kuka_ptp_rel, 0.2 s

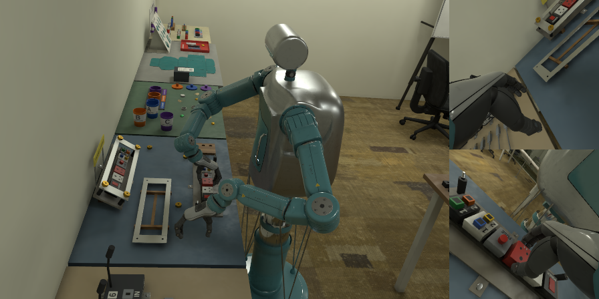R joints 66 14 -93 82 98 -91 -113, 317 -56 50, -1 0 -100, -100 -2 1, 39, tips 14 19 124, 23 73 125, 6 73 125. L joints -16 67 0 129 35 -58 43, 381 359 122, 0 0 -100, -100 1 0, 73, tips 15 -3 124, 21 -91 126, 4 -91 125. Torso joints 348. Base. Camera 440 1380 1023, -11 -87 -49, -99 7 9

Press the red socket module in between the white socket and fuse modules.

R: PTP_REL {A1 -0.21, A2 -0.13, A3 -0.09, A4 -0.32, A5 -0.18, A6 0.14, A7 -0.20}
R: GRIP(23.6)
R: SET_thumb({thumb_x 2.9, thumb_y 13.1, thumb_z -9.1})
R: SET_index({index_x -0.5, index_y -7.0, index_z -3.2})
R: SET_middle({middle_x -0.2, middle_y -7.0, middle_z -4.5})
